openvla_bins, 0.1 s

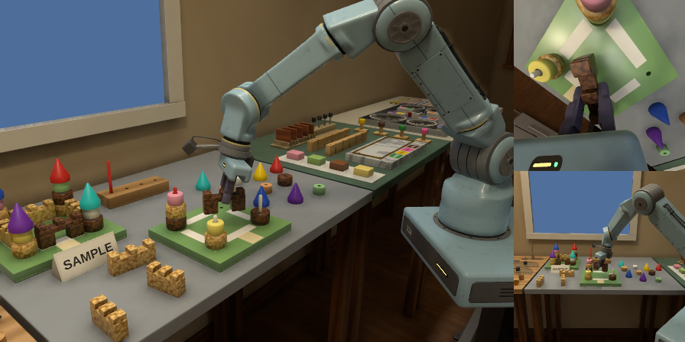R -72 49 912, -25 94 24, -31 -31 90, 20. Camera 439, 1 -95 -33

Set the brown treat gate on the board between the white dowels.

130 127 125 128 116 126 62
